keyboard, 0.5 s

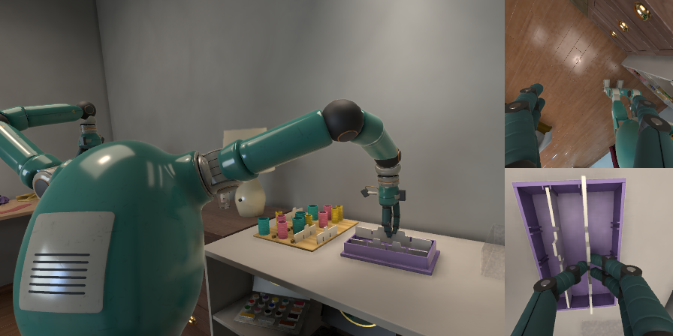R 402 332 882, 4 100 4, 63 -6 78, 1, tips 0 -10 146, 12 8 147, -12 9 147. L -642 104 1173, 0 100 0, 99 0 -17, 126, tips 0 75 145, 12 -74 147, -12 -74 147. Base. Camera 404, -1 12 99, 100 7 0

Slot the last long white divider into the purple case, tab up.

R> f21 x1 thumb 0 27 -15 index 0 -15 -10 middle 0 -21 -10
